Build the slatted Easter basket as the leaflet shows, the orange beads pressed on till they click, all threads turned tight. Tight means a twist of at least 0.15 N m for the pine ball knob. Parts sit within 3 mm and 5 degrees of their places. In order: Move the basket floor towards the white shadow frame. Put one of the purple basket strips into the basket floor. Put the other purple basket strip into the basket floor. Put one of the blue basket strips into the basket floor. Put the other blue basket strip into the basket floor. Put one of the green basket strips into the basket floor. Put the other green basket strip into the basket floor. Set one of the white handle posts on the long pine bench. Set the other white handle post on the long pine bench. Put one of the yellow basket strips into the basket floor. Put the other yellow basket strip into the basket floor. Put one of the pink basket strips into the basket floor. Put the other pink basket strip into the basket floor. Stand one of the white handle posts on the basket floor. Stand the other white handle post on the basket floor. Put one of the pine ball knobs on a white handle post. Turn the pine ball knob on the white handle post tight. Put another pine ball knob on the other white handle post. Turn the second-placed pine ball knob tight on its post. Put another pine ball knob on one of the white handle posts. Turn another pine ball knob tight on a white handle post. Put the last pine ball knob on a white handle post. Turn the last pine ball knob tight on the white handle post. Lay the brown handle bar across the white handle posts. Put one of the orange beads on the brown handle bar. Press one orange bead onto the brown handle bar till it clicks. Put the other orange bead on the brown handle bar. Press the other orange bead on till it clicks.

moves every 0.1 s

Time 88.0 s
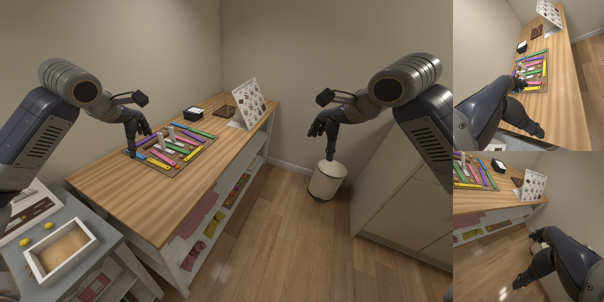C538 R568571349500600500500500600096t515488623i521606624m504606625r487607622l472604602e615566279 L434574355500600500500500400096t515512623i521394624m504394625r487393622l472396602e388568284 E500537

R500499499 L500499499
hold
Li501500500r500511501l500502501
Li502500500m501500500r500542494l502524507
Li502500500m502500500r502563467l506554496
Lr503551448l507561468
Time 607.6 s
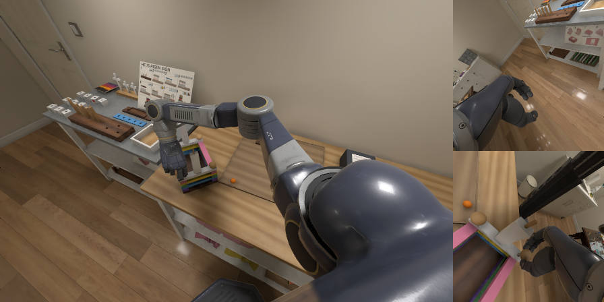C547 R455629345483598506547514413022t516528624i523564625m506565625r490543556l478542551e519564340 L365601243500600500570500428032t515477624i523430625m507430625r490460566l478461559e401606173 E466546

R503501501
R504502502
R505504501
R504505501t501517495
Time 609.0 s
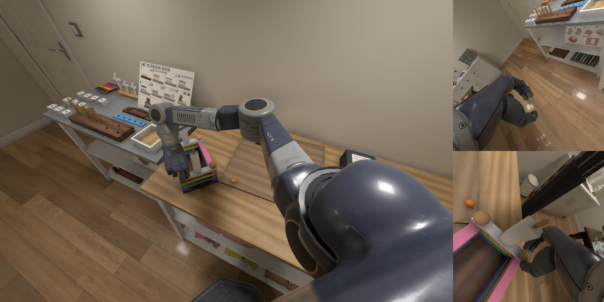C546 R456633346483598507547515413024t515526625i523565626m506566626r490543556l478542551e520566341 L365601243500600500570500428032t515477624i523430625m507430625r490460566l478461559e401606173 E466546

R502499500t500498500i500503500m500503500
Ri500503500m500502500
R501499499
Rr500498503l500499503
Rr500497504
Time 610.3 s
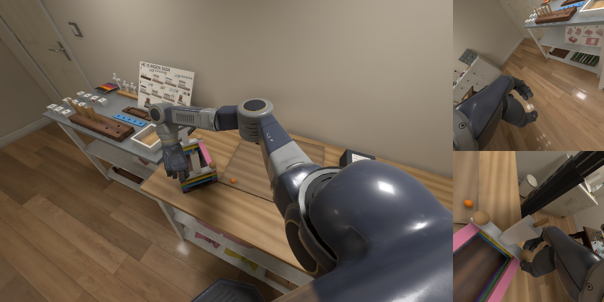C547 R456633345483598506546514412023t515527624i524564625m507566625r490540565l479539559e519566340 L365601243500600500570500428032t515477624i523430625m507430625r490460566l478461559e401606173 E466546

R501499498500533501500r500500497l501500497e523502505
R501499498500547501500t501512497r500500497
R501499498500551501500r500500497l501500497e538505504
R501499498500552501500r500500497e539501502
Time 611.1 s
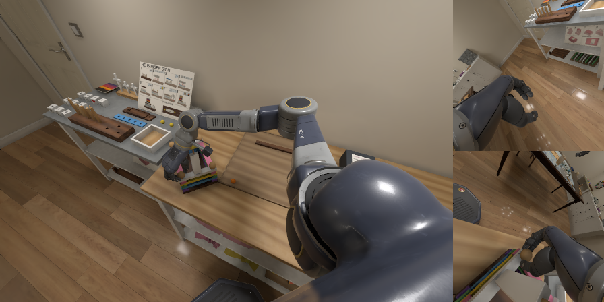C546 R456633345503598519421514441022t514528624i524564625m507566625r491541558l479539553e548564342 L365602243500600500570500428032t515477624i523430625m507430625r490460566l478461559e401606173 E466546

R500499500500541500500m499493498r499501498l500501499
R501499500500537500500e497463498
R501499500500535501500
R501499501500534500500r500502499l500501499e487474498
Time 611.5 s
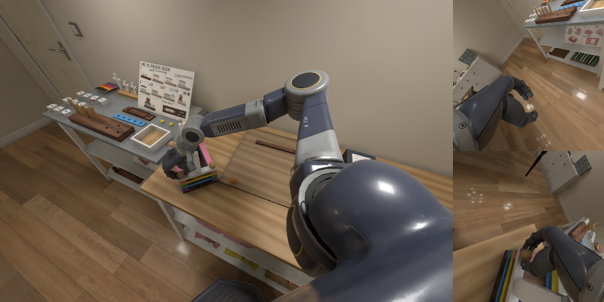C547 R456632345512598514401513494022t514529624i524564625m506566626r490541556l479540552e547548341 L365601243500600500570500428032t515477624i523430625m507430625r490460566l478461559e401606173 E466546

R501500501500533500500e488492500
R501500500501535500500e492515503
R501500501501542499500e491532505
R501500502500549499500
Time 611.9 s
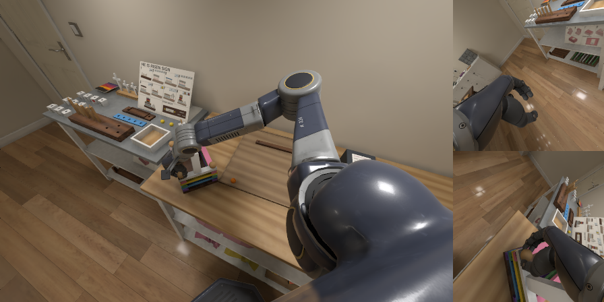C546 R455632345518598505413514547022t514529624i524564625m506566626r490543556l478541551e543552342 L365601243500600500570500428032t515477624i523430625m507430625r490460566l478461559e401605173 E466546

R501500502501552499500
R501500501503552498500
R501500501505552497500e453507497
R501500501505547496500
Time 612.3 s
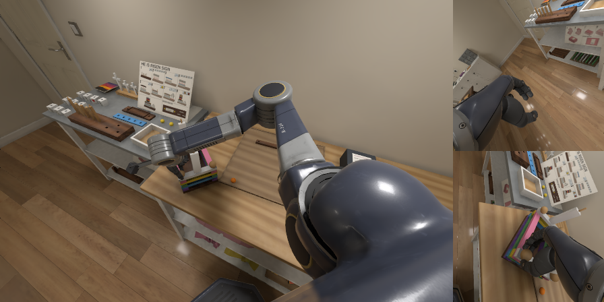C546 R455632345520598494463513592022t515529624i525564625m506566626r490543556l478541551e527556342 L365600243500600500570500428032t515477624i523430625m507430625r490460566l478461559e401605173 E466546

R502500500503528497500
R502499499501510498500
hold
hold
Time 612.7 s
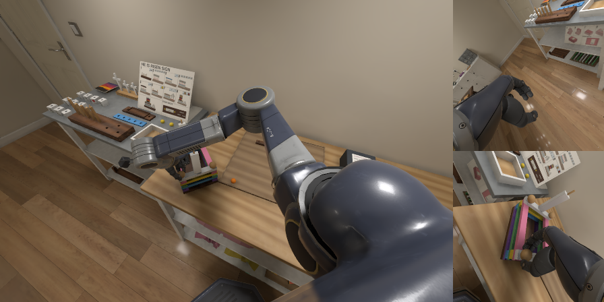C547 R455633345521597491498510599022t514529624i525564625m506566626r490543556l478541551e520559340 L365601243500600500570500428032t515477624i523430625m507430625r490460566l478461559e401606173 E466546

R502499499500499500500t502508498i499495499m500495498l500501500
Rt500502500i500498500m500498500l500501500
Rt500499500i500501500m500501500l500499500
R502500499500495501500t500497500i500502500m500502500l500499500
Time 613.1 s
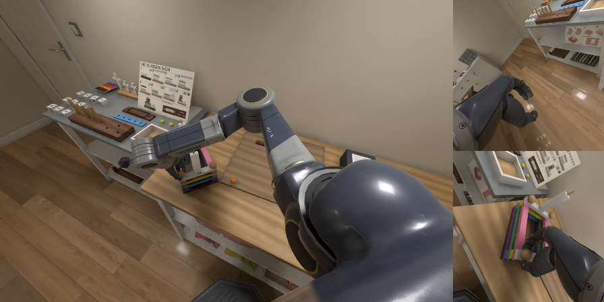C547 R455633345521597491497510599023t515528624i525565626m506567627r490543556l478541551e520559341 L365601243500600500570500428032t515477624i523430625m507430625r490460566l478461559e401606173 E466546

R502500499498476503500t500496500i500503500m500503500e522493504
R502500499495456504500m500503500
R502499499496447503500t500499500e547492504
R502499498497445503500i499502499m500500499r500498502l501500501
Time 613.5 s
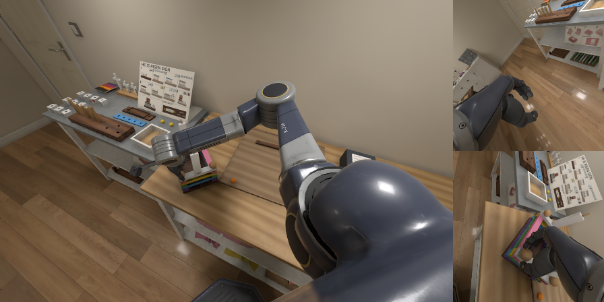C546 R455633345521598497445514582030t514525624i525568626m506571627r490543556l478541551e534556342 L365601243500600500570500428032t515477624i523430625m507430625r490460566l478461559e401606173 E466546

R502499498498449502500r500499504l501499505e537493499
R501498499499455501500i499501500m500499499r500498507l501499504e526490498
R501499499500459501500
R502500499500461501500r500500504l500499504
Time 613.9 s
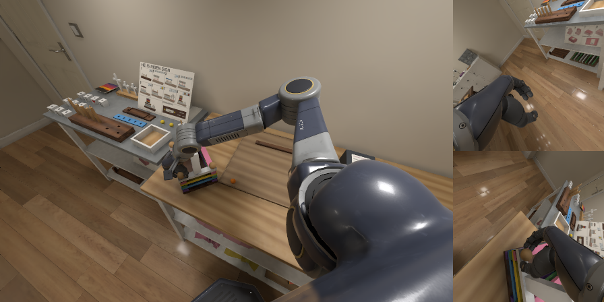C546 R456634345518598509405515527030t514525624i524570626m506570625r490541562l478540555e546554342 L365602243500600500570500428032t515477624i523430625m507430625r490460566l478461559e401606173 E466546

R502499499500463501500r500500502
R502499500500463501500r500500502l500500504
R502499500500462500500
R502499500500462500500r500500502e499533499
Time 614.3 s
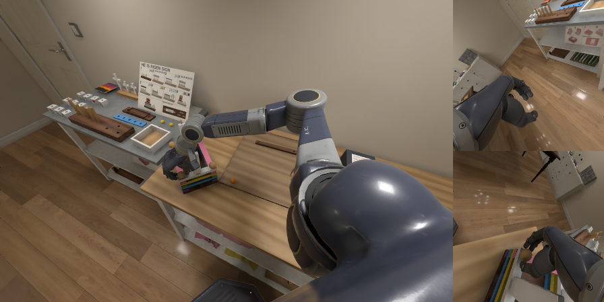C547 R456633345509598517405514471030t514525624i524569626m506570625r490541565l478539559e550562341 L365602243500600500570500428032t515477624i523430625m507430625r490460566l478461559e401606173 E466546

R502500499499459500500r500499501l501500500
R503500500500452500500
R503500501500447500500e470509502
R502500500500445499500
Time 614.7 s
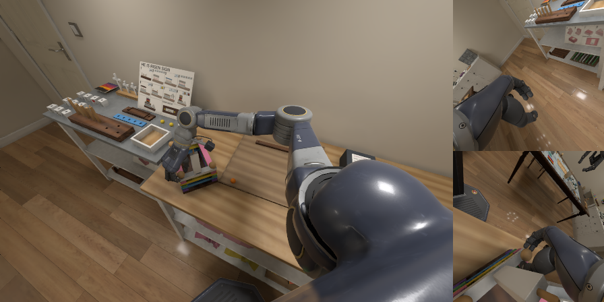C547 R456633345496598518446513417030t514525624i524569626m506570625r490540566l479539559e543572341 L365601243500600500570500428032t515477624i523430625m507430625r490460566l478461559e401606173 E466546

R501499501501444499500e454496501
R502500501501443500500
R502499501500450500500e457493497
R501499500500472499500
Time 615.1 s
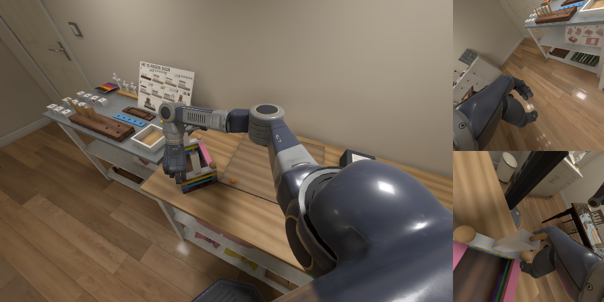C547 R456633345484598509524513404030t514525624i524569626m506570625r490540566l479539559e525570341 L365601243500600500570500428032t515477624i523430625m507430625r490460566l478461559e401606173 E466546

hold
hold
R502500501501500500500
hold
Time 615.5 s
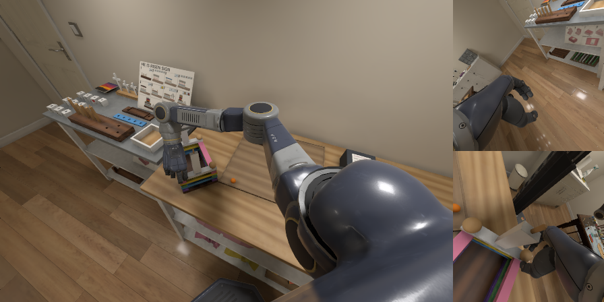C547 R456633345484598509531513406030t514525624i524569626m506570625r490540566l479539559e523569341 L365601243500600500570500428032t515477624i523430625m507430625r490460566l478461559e401606173 E466546

Rt501505500i500494500m500495500
R502499500501500500500
R503499500t500505500i500493500m500495500
R503499500501501500500t500502499i499497499m500499499
